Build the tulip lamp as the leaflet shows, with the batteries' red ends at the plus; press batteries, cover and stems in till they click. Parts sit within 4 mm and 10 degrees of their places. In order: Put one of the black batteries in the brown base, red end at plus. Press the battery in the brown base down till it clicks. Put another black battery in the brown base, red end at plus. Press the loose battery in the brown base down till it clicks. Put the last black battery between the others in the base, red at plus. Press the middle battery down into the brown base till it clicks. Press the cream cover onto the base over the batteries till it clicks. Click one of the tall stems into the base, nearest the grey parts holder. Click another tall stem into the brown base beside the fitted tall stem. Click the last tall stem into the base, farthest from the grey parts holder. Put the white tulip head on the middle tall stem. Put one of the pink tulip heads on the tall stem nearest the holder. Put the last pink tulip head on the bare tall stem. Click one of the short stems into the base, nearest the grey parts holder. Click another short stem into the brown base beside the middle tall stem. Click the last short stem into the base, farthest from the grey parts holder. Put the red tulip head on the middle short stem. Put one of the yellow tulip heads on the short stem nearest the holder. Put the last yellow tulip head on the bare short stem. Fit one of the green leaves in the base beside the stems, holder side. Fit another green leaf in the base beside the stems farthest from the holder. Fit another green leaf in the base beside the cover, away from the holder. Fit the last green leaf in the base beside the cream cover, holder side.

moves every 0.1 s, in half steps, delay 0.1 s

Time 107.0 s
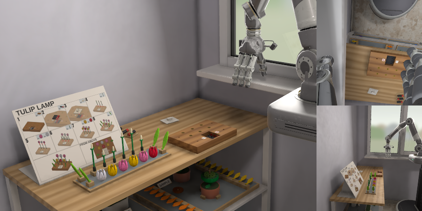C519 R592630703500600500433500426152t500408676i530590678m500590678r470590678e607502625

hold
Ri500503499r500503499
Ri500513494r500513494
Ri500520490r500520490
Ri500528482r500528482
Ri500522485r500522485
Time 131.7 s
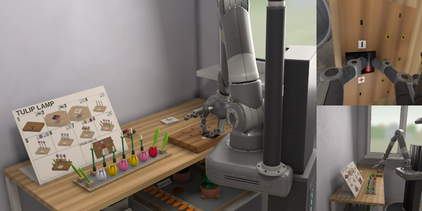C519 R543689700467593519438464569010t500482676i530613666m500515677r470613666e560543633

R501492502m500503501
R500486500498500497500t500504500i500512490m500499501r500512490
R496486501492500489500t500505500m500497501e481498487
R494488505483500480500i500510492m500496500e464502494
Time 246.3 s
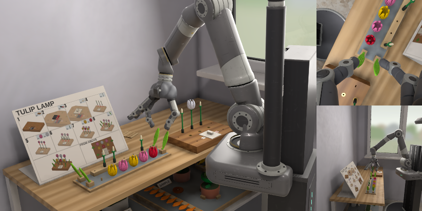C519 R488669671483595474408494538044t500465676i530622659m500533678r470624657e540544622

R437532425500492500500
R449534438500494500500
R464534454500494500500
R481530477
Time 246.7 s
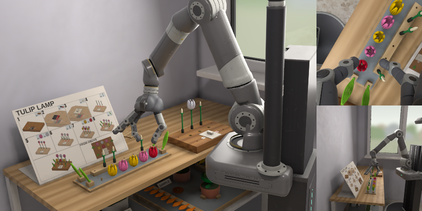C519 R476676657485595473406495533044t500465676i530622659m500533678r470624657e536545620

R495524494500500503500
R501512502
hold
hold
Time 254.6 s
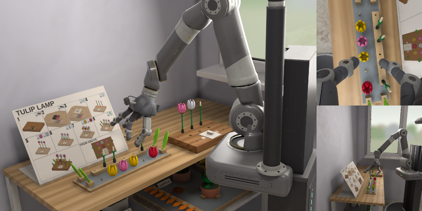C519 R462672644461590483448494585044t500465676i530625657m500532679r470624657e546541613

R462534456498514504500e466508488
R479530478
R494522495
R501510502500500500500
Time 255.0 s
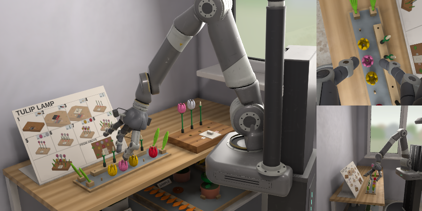C519 R455679636458590485456494590044t500465676i530625657m500532679r470624657e539543611

hold
hold
R500500500
R500504500
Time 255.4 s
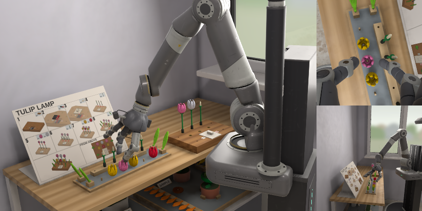C519 R455679636458590485456494590044t500465676i530625657m500532679r470624657e539543611

R500518500
R500532500498500501500
R500538500
R500536500t500504500m500495499
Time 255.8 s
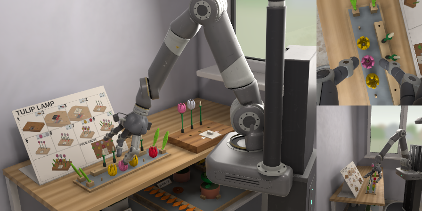C519 R455684636458589485456495590044t500465676i530625657m500532679r470624657e534545613

R502526499t500505500m500494499
R502514499m500494500
R500506500t500505500m500495500
Rt500504500m500496500
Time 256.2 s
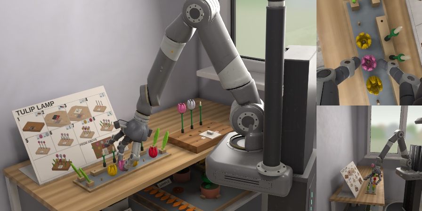C519 R455689636458589485456495590035t500469676i530625657m500527678r470624657e531546614

Rt500504500m500495500
Rt500501500m500496499r500499501
Rt500504499i500496503m500492498r500495504
R500496500t500507498i500493506m500488496r500493506
R500474500i500493506r500492506
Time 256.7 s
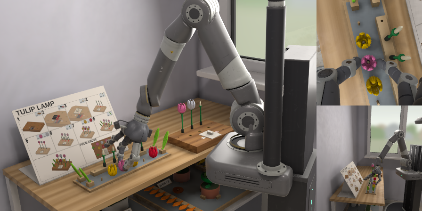C519 R455689636458589485456494590030t500471676i530624658m500525678r470623658e531546615

R504450502t500509497i500492506m500488496r500492506
R515428514i500492506r500492506
R528418531i500492506r500492505
R548434554t500508498i500492505r500492505
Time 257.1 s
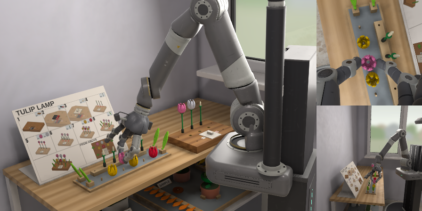C519 R457677638458589485456494590028t500472675i530613666m500524678r470613666e545542611

R565458571i500492505r500492505
R571470579499500498500i500493504r500492505
R574470580i500492504r500492505
R572470581r500492504
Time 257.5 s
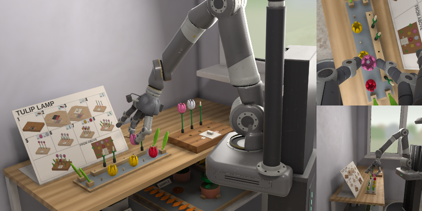C519 R471667654457589485456494590028t500472676i530604672m500524678r470603672e555540613

R572470581i500494503
R572470581i500494503r500496502
R574470580
R572470581
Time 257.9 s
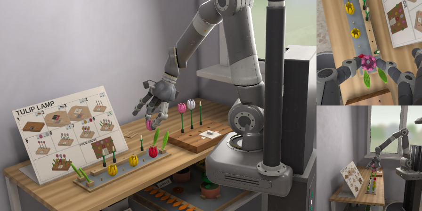C519 R485661670458589485456494590028t500472676i530598675m500524678r470597676e558539614

R572470581
R571470579
R571470579
R571470579502502499500
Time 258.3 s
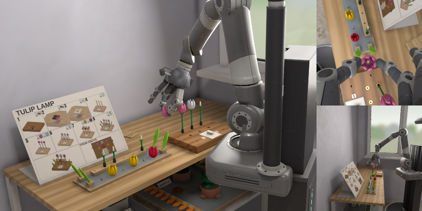C519 R503653690458589485456495590028t500472676i530595677m500524678r470596676e556540620

R571472579
R571470579e467514547
R571470579
R571472579
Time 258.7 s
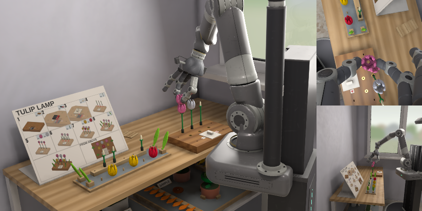C519 R519646708458589486457494590028t500472676i530595677m500524678r470595676e550543630

R571474579
R570490578
R562512571
R542538546
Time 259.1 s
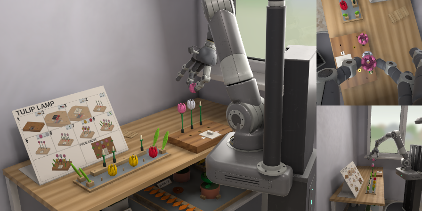C519 R535642725458590485457494590028t500472676i530595677m500524678r470595676e547550645

R517556520
R504546505
R500526500
hold
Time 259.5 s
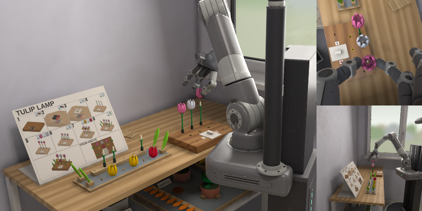C519 R539652730458589485457494590028t500472676i530595677m500524678r470595676e546553651

R499502498
hold
hold
R500506500
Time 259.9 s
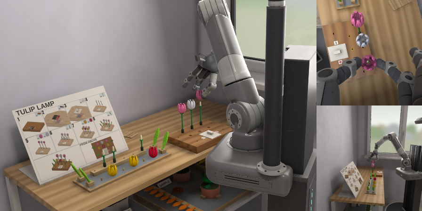C519 R539653730458590486457494590028t500472676i530595677m500524678r470595676e546553651

R500512500
R500516500
R502516499
R502518499
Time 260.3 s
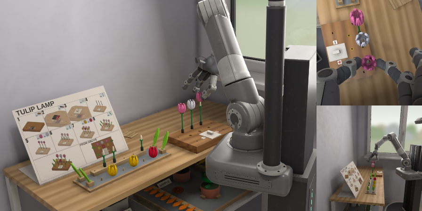C519 R539655730458590486457494590028t500472676i530595677m500524678r470595676e545554652

R500520500
R500520500
R500516500
hold
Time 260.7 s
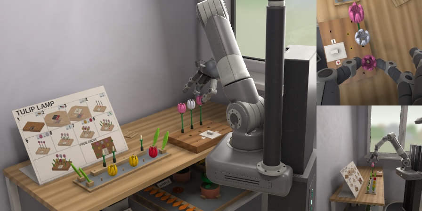C519 R539660730458590486457494590028t500472676i530595677m500524678r470595676e544555654

hold
R500500500
hold
Rt500506498m500491497r500499500
Rt500502499m500497499
R500498500t500499500m500501500r500501500
Rt500498500m500502500r500501500
Rt500497500m500503500
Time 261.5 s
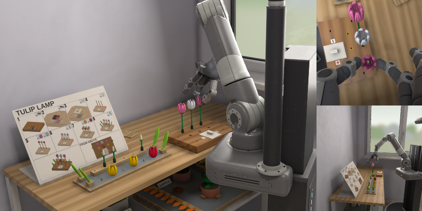C519 R539660730458590486457494590031t500471676i530595677m500525678r470596676e544555654

Rt500496500m500504500
R500498500t500494500i500515492m500506500r500514492
R500488500t500496500i500522487r500521487
R500474500t500498500i500523486r500520487
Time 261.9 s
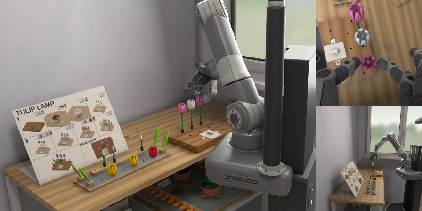C519 R539660730458590486457494590040t500466676i530602673m500530678r470602673e545555653

R500460497i500515489r500515489e501492484
R495454494t500504500i500511491m500495500r500511491
R466464470500506497500t500512500m500488500
R437478445504514495500m500488500
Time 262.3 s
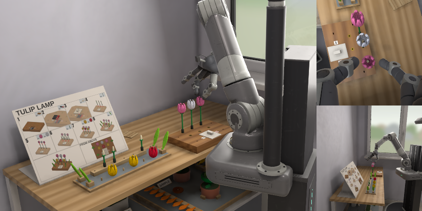C519 R539652729458590486457494590042t500466676i530621660m500532678r470620661e545553650

R421490426505518494500t500504500m500499499
R420498425504518492500t500504499i500498501m500494498r500499501
R421506429504518492500t500503500i500500499m500497500r500501499
R419510430504516492500t500502500i500501500m500497500r500501500
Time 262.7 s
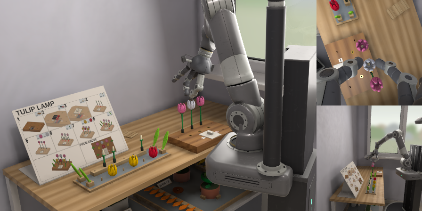C519 R521650713462592495470493595023t500475675i530623658m500522677r470624658e550542625

R419516428502518493500t500504499i500498502m500495499r500497503
R419520430502518493500t500502500i500501500m500499500r500501500
R419524433502518493500i500500501m500497500r500499500
R420526432503518490500i500502499m500501501r500502498
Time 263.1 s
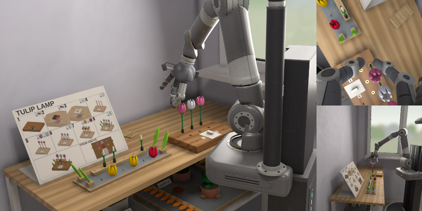C519 R503654698467594502483491598016t500478675i530624658m500518677r470624658e557540615

R420526432503518490500t500501500i500499500m500498500r500500499
R420526432502518493500t500499500i500500499m500501500r500503497
R421530434502518493500t500500501i500502498r500505496
R423532435502518493500r500505496
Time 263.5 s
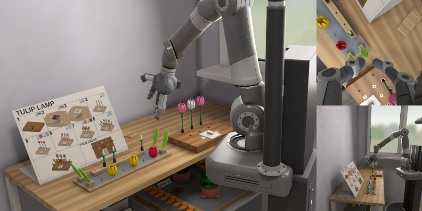C519 R485660682474596509496490599015t500479675i530620661m500517678r470620661e555540612

R433532443501516494500t500501500i500505496r500505496
R448532456499512496500t500501500i500504496r500501499
R472528476i500502498
R492522493
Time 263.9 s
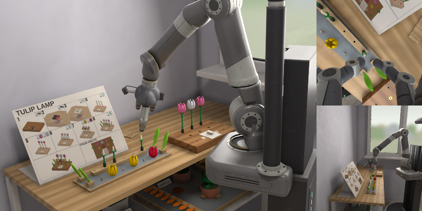C519 R472667671480597512506489599016t500479676i530624657m500518678r470624657e545541610

R503512500
hold
hold
hold
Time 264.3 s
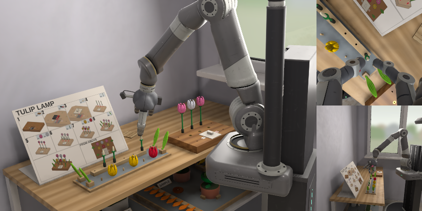C519 R472670671480597512506489599016t500479676i530625657m500518678r470624657e544542611

R500512500500502500500e484504495
R500526500
R499532498
R501528502t500504500m500497501
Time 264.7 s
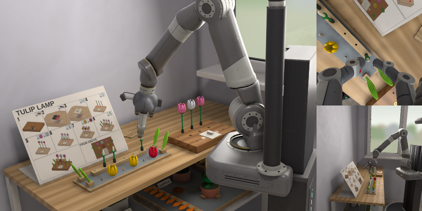C519 R472672671480597512506489599016t500479676i530625657m500518678r470624657e541542610

R501520502t500505500m500496501
R500512500t500505500m500496500
R500506500t500505500m500494500
Rt500505500m500494500
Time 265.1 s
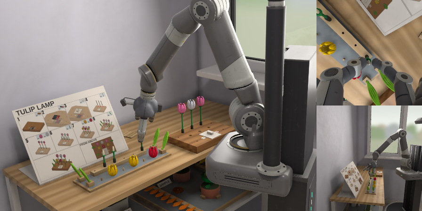C519 R472677671480597512507489599008t500484676i530625657m500515678r470624657e537544611

Rt500501500m500498500
Rt500504498i500498502m500494497r500499501
Rt500508496i500493506m500487494r500495504
R500498500t500512495m500483492r500493506
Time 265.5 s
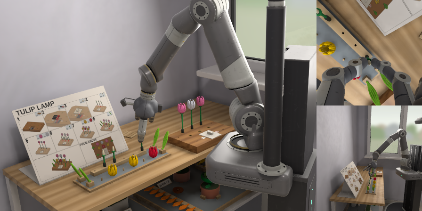C519 R472677671480597512507489599003t500485676i530624657m500512678r470624657e537544611

R500480500t500510495i500493506r500493506
R504462502500504500500t500511495i500492506m500483492r500492506
R526452511500514500500i500492506r500492506
R547450520500526500500t500510496i500492506r500492506
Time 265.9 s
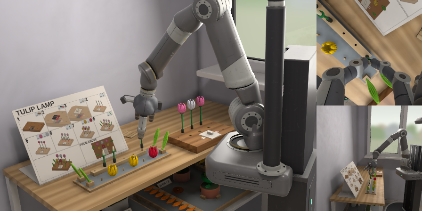C519 R473672671480597512509489599001t500487675i530615665m500511678r470615665e544541610

R558454525502534499500i500492505r500492505
R562462527502536499500
R562466527500536497500
R563466528500536497500i500495502r500495503
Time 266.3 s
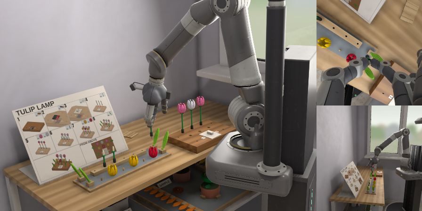C519 R484663676483597517531489594001t500487675i530606671m500511678r470606671e556539610

R563468528502536499500i500494503r500494503
R563472528502536499500i500494503r500494503
R563480528502536499500i500494503
R564488530502536499500i500495502r500496502
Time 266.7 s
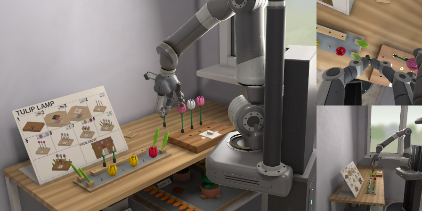C519 R498656683488597522555488582001t500487675i530600674m500511678r470600674e570539611

R565500531500536497500
R564510533499536498500
R560524538500536500500
R558534545500534500500
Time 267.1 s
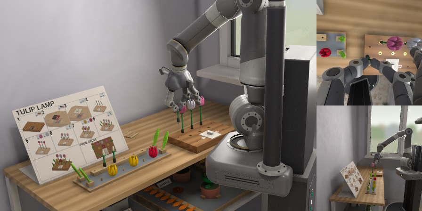C519 R514656691495597524578488561001t500487675i530595676m500511678r470597676e573539611

R546540543500530500500
R534542537500524500500
R520536520500512500500
R506524508500504500500
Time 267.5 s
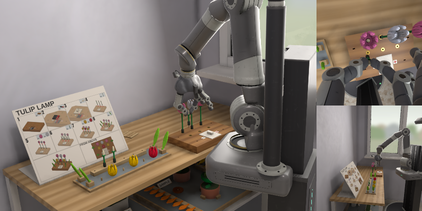C519 R523664699500597524589489545001t500487675i530595676m500511678r470597676e563539613

R500512500
hold
R500500500
hold
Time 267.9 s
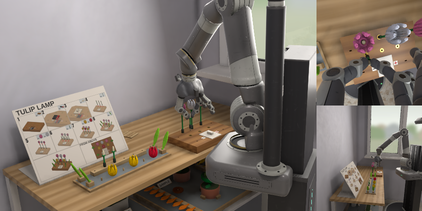C519 R524667700500597524589489543001t500487675i530595676m500511677r470597676e558539614

R500502500
R498510497
R496518495
R498518497
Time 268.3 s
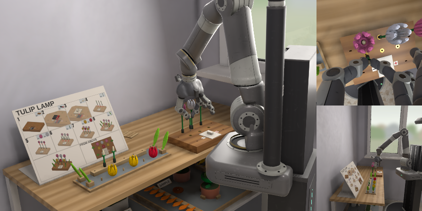C519 R524668699500597524589489543001t500487675i530595676m500511677r470597676e557539614

R500514500
R500510500
R500510500
R500510500
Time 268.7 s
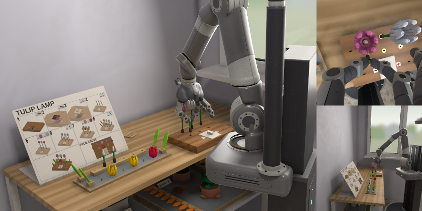C519 R523672699500597524589489543001t500487675i530595676m500511677r470597676e553540615

R500510500
hold
hold
hold
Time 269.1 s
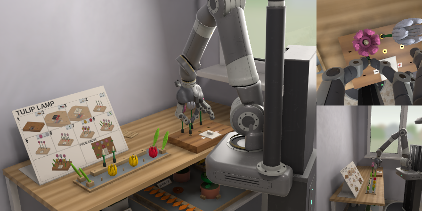C519 R523674699500597524589489543001t500487675i530595676m500511677r470597676e551540615

R500508500t500513495i500499500m500481491r500498500
R500518500t500513494m500480490
R500524500t500514494
R501522502
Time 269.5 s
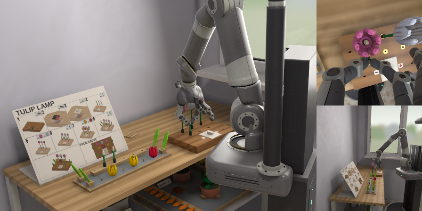C519 R523676699500597524589489543001t500487675i530594676m500511677r470595676e550541616

R500520500m500480491
R500516500
R502506499
R500494497
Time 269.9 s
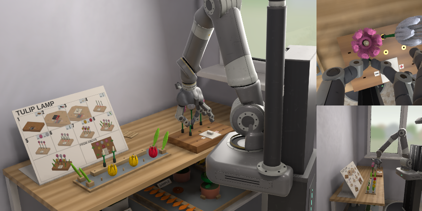C519 R523676699500597524589489543001t500488675i530594676m500512676r470594676e549541616

R500492497
Rm500478490
hold
Rm500479490
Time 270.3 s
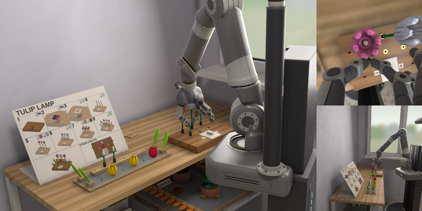C519 R524676699500597524589489543001t500487675i530594676m500511677r470594676e550541616

Rt500510496m500484493
R500498500t500503499m500495498
R500500500t500499500m500501500
Rt500498500m500502500
Rt500497500m500503500
Rt500496500m500504500
R500496500t500494500i500514493m500504500r500514493
R500476500i500517491r500520489
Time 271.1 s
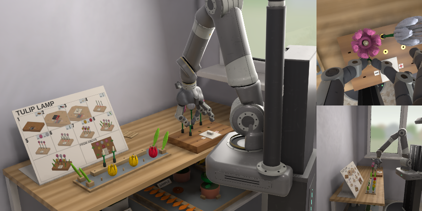C519 R524676699500597524589489543009t500483676i530594676m500516678r470595676e550541616

R495454496t500497500i500521488
R476446481i500515490r500515490
R453454467i500512491r500512491
R431474454503500500500i500509493r500509492
